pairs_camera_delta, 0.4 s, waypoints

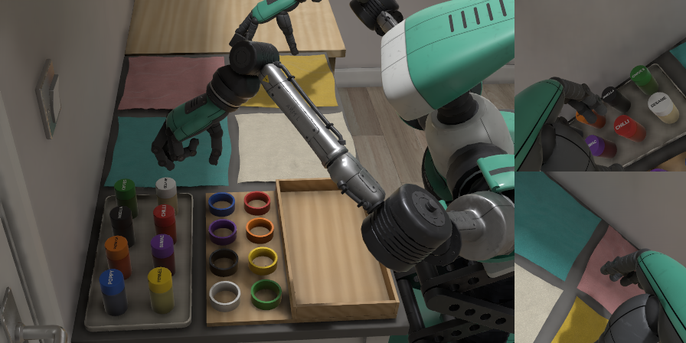R 24 -266 1450, -1 78 63, -100 3 -6, 96, tips 15 -12 123, 21 106 124, 4 106 125, -13 107 122, -28 104 102. L -110 -21 1104, 0 78 63, 100 -4 5, 57, tips 15 -11 124, 24 -84 126, 6 -83 125, -10 -40 66, -21 -39 59. Base. Camera 863, 1 -78 -63

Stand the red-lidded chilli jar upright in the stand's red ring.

R: position x=+0 y=+0 z=+0 | L: position x=-54 y=+65 z=+37 rotation rx=+0.0 ry=-0.3 rz=+0.3 grip=+1 thumb thumb_x=+0 thumb_y=+2 thumb_z=+0 index index_x=+0 index_y=+0 index_z=+0 middle middle_x=+0 middle_y=-1 middle_z=+0 ring ring_x=+0 ring_y=+0 ring_z=+0 little little_x=+0 little_y=+0 little_z=+0 | base forward=+0 left=+0 turn_left=+0.0
